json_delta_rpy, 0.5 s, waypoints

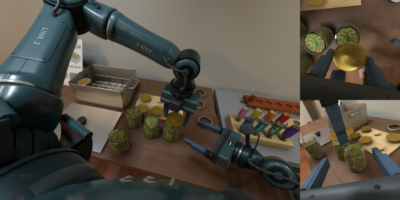R 389 47 136, 18 95 -26, 98 -19 -1, 88. L 390 127 163, 1 0 -100, 2 -100 0, 64. Base. Head 33 43. Camera 98 46 519, 61 40 -68, 55 -83 0

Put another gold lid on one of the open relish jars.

{"right": {"position": {"x": 0.1, "y": 0.0, "z": 0.1}}, "left": {"position": {"x": 17.8, "y": 9.8, "z": -30.8}, "rotation": {"roll": 0.0, "pitch": 0.0, "yaw": -0.1}, "grip": 0.46}, "head": {"pan": -0.2, "tilt": 0.0}}
